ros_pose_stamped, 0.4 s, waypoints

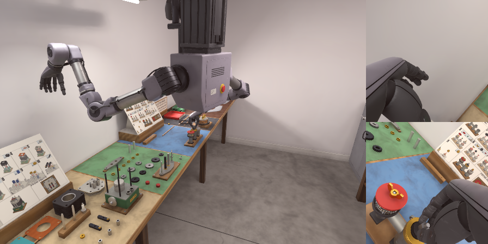R 358 -478 952, -2 0 -100, 83 55 -2, 7, tips 14 34 124, 21 56 126, 5 55 124, -11 40 63, -27 38 57. L 592 424 1370, 0 0 -100, -100 0 0, 96, tips 15 12 123, 26 -105 124, 5 -106 125, -16 -106 122, -40 -102 103. Base. Camera -585 944 1618, 56 -75 -35, -80 -60 0
right_pose: {position: {x: 0.3583, y: -0.4780, z: 0.9523}, orientation: {x: -0.472, y: -0.881, z: 0.007, w: 0.007}}
right_gripper: {position: 0.0065}
right_thumb: {thumb_x: 0.0144, thumb_y: 0.0340, thumb_z: 0.1243}
right_index: {index_x: 0.0212, index_y: 0.0562, index_z: 0.1260}
right_middle: {middle_x: 0.0050, middle_y: 0.0548, middle_z: 0.1240}
right_ring: {ring_x: -0.0114, ring_y: 0.0403, ring_z: 0.0627}
right_little: {little_x: -0.0271, little_y: 0.0377, little_z: 0.0565}
left_pose: {position: {x: 0.5923, y: 0.4243, z: 1.3697}, orientation: {x: 0.707, y: -0.707, z: 0.000, w: 0.000}}
left_gripper: {position: 0.0960}
left_thumb: {thumb_x: 0.0150, thumb_y: 0.0120, thumb_z: 0.1231}
left_index: {index_x: 0.0259, index_y: -0.1054, index_z: 0.1244}
left_middle: {middle_x: 0.0050, middle_y: -0.1062, middle_z: 0.1253}
left_ring: {ring_x: -0.0161, ring_y: -0.1063, ring_z: 0.1217}
left_little: {little_x: -0.0397, little_y: -0.1020, little_z: 0.1032}
base: {forward: 0.0000, left: 0.0000, turn_left: 0.000}

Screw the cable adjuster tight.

right_pose: {position: {x: 0.3612, y: -0.4789, z: 0.9525}, orientation: {x: -0.728, y: -0.686, z: -0.002, w: 0.001}}
right_gripper: {position: 0.0000}
right_thumb: {thumb_x: 0.0164, thumb_y: 0.0489, thumb_z: 0.1193}
right_index: {index_x: 0.0202, index_y: 0.0464, index_z: 0.1223}
right_middle: {middle_x: 0.0050, middle_y: 0.0510, middle_z: 0.1221}
right_ring: {ring_x: -0.0114, ring_y: 0.0403, ring_z: 0.0586}
right_little: {little_x: -0.0271, little_y: 0.0377, little_z: 0.0545}
left_pose: {position: {x: 0.5925, y: 0.4245, z: 1.3700}, orientation: {x: 0.707, y: -0.707, z: 0.000, w: 0.000}}
base: {forward: 0.0002, left: 0.0001, turn_left: 0.000}
